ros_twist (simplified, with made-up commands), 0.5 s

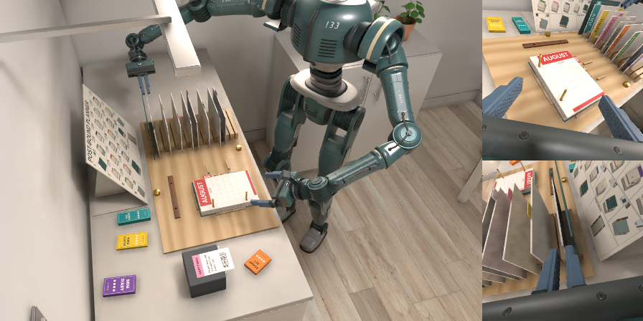R 484 -522 168, 40 68 -61, 85 -53 -3, 10. L 548 146 149, 24 -85 -46, -95 -30 7, 110. Base. Camera 1266 677 1199, -53 -46 -72, -67 74 2

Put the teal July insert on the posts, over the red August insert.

right_twist: {linear: {x: 0.008, y: 0.012, z: -0.013}, angular: {x: 0.00, y: 0.00, z: 0.00}}
right_gripper: {position: 0.010}
left_twist: {linear: {x: 0.000, y: 0.000, z: 0.000}, angular: {x: 0.00, y: 0.00, z: 0.00}}
left_gripper: {position: 0.110}
cmd_vel: {linear: {x: 0.000, y: 0.000}, angular: {z: 0.000}}
